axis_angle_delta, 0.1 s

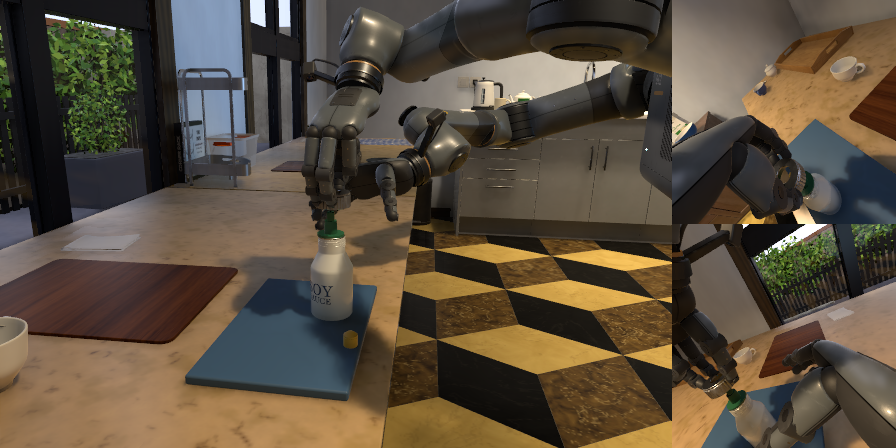R 557 190 135, 0 88 -47, 100 0 0, 96, tips 17 -13 122, 29 106 123, 6 107 125, -18 107 121. L 559 288 184, 1 0 -100, -1 -100 0, 39, tips 17 -17 124, 26 -72 124, 6 -73 125, -13 -42 57. Camera 332 902 313, 32 -91 -26, -94 -34 0

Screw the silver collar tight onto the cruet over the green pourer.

right position: 0.0 1.6 -2.5; rotation: 1.00 -0.03 -0.09 5.8; thumb: 0.0 0.0 0.0
left position: 0.0 0.0 0.0; rotation: -0.12 0.40 -0.91 0.1; gripper: 2.4; thumb: 0.1 -1.8 -0.3; index: -0.1 0.8 -0.1; middle: 0.0 0.9 -0.2; ring: 0.0 0.1 0.1
